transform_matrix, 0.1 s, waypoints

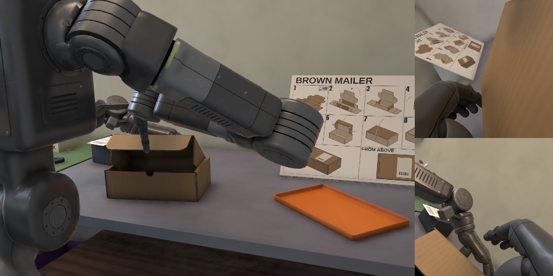R 373 -17 182, 48 33 -81, 66 47 58, 96, tips 15 -12 123, 21 104 125, 4 107 125, -13 107 122, -28 104 102. L 532 12 49, 6 -35 -94, -31 88 -35, 80, tips 15 1 124, 21 -94 125, 4 -94 125, -13 -95 122, -27 -94 107. Base. Camera -586 -718 427, 85 47 -22, 48 -88 -4
right matrix: -0.578 0.662 0.478 0.373 0.816 0.472 0.333 -0.017 -0.005 0.582 -0.813 0.182; gripper: 0.096; thumb: 0.015 -0.012 0.123; index: 0.021 0.104 0.125; middle: 0.004 0.107 0.125; ring: -0.013 0.107 0.122; little: -0.028 0.104 0.102
left matrix: -0.948 -0.313 0.061 0.532 -0.315 0.884 -0.345 0.012 0.054 -0.347 -0.936 0.049; gripper: 0.080; thumb: 0.015 0.001 0.124; index: 0.021 -0.094 0.125; middle: 0.004 -0.094 0.125; ring: -0.013 -0.095 0.122; little: -0.027 -0.094 0.107
base: 0.000 0.000 0.000

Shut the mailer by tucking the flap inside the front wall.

right matrix: -0.646 0.661 0.382 0.392 0.763 0.558 0.326 -0.012 0.003 0.502 -0.865 0.183; thumb: 0.015 -0.011 0.123; index: 0.020 0.105 0.124; ring: -0.013 0.106 0.122; little: -0.029 0.104 0.103
left matrix: -0.947 -0.314 0.062 0.532 -0.315 0.884 -0.345 0.012 0.054 -0.346 -0.937 0.049; thumb: 0.015 0.000 0.124; little: -0.028 -0.095 0.107
